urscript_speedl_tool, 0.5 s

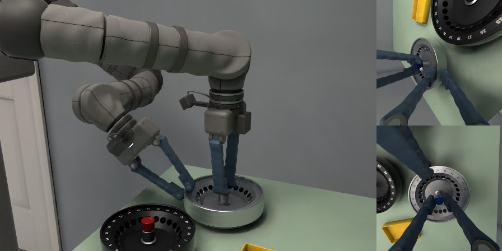R 71 343 679, 1 100 0, 48 0 88, 20. L -10 364 699, 71 68 -18, -66 73 17, 12. Camera 407, 0 31 95, 100 0 0

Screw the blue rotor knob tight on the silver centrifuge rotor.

speedl(in_tool([-0.002, 0.000, 0.000, -0.01, -0.01, 2.07]), a=5) # right
rq_move(254) # right
speedl(in_tool([0.000, 0.000, 0.000, 0.00, 0.00, 0.00]), a=5) # left
rq_move(235) # left
